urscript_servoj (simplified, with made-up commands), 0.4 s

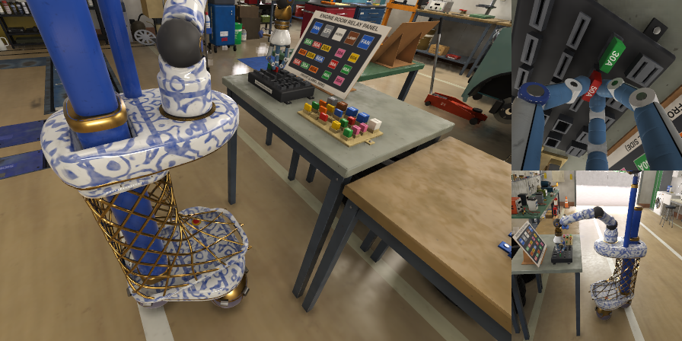R joints -59 57 -58 81 49 70 -5, 547 236 925, 0 0 -100, 100 -1 0, 2, tips 0 -15 145, 5 3 145, -5 3 145. Torso joints 535. Base. Camera -145 -663 1254, 44 63 -63, 85 -53 7
servoj([-1.0293, 0.9863, -1.0203, 1.4151, 0.8630, 1.2231, -0.0791])
rq_move(251)
set_thumb([0.000, -0.015, 0.145])
set_index([0.005, 0.003, 0.145])
set_middle([-0.005, 0.003, 0.145])
set_torso([0.535])
set_base([0.000, 0.000, 0.0000])

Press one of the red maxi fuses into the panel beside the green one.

servoj([-1.0295, 0.9811, -1.0202, 1.4169, 0.8557, 1.2248, -0.0779])
rq_move(201)
set_thumb([0.000, 0.010, 0.129])
set_index([-0.025, -0.014, 0.116])
set_middle([0.025, -0.014, 0.116])
set_torso([0.534])
set_base([0.000, 0.000, -0.0001])
